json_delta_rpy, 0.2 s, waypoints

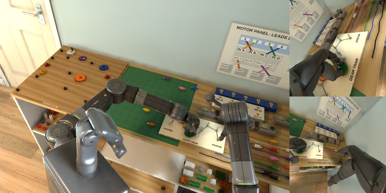R 565 -217 324, 0 0 -100, 100 0 0, 96, tips 15 -12 123, 21 106 124, 4 106 125, -13 107 122, -28 104 102. L 635 -17 42, 0 0 -100, -98 22 0, 15, tips 14 -30 124, 24 -60 125, 7 -61 125, -10 -43 58, -21 -41 52. Base. Camera -67 -378 1058, 48 50 -72, 75 -67 4

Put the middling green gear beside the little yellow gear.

{"right": {"position": {"x": 0.0, "y": -0.3, "z": -0.5}, "rotation": {"roll": -0.1, "pitch": 0.0, "yaw": 0.0}}, "left": {"position": {"x": -0.5, "y": 2.3, "z": 27.7}, "rotation": {"roll": 0.0, "pitch": 0.1, "yaw": 0.0}, "grip": 0.37, "thumb": {"thumb_x": 1.0, "thumb_y": 10.0, "thumb_z": 0.0}, "index": {"index_x": 0.0, "index_y": -13.0, "index_z": 0.0}, "middle": {"middle_x": 0.0, "middle_y": -12.0, "middle_z": 0.0}, "ring": {"ring_x": 0.0, "ring_y": 2.0, "ring_z": 4.0}, "little": {"little_x": 0.0, "little_y": 1.0, "little_z": 3.0}}}
